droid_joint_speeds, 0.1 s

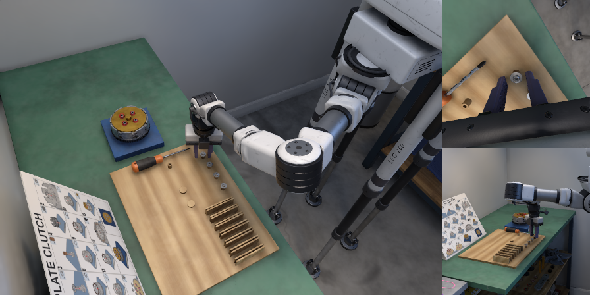R joints -31 99 107 122 91 71 25, 596 -187 37, 0 0 -100, -90 43 0, 32. Torso joints 672. Base. Camera 932 410 933, -35 -52 -78, -87 49 7

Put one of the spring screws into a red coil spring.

[0.00, 0.00, 0.00, 0.00, 0.00, 0.00, 0.00, 1.00, 0.000, 0.000, 0.000, 0.00]
